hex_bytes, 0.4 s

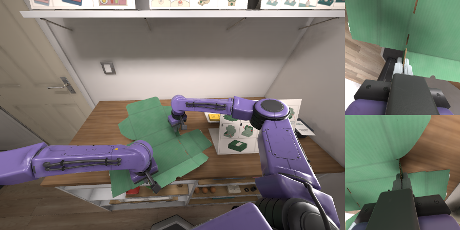R 22 542 458, -5 100 8, 88 0 48, 6. L -107 543 178, 0 100 1, 88 0 48, 6. Base. Head -18 43. Camera 608, 0 68 73, 100 0 0

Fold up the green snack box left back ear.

8D06EE8167DD809910FEB9E96348027FF7F9929FFF800800800800800
